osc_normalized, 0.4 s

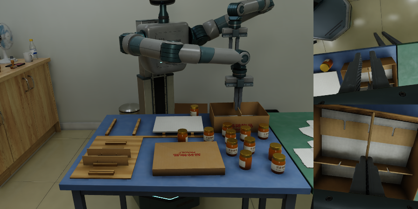R 581 144 89, 0 0 -100, 49 87 0, 2. L 384 268 300, -1 0 -100, 49 87 -1, 18. Base. Camera 1588 -747 603, -86 38 -35, 42 91 -5

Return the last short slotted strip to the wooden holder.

[-0.008, -0.126, 0.423, 0.000, -0.001, -0.086, 1.00, 0.000, 0.002, 0.000, 0.000, 0.000, 0.000, 0.72, 0.000, 0.000, 0.000]
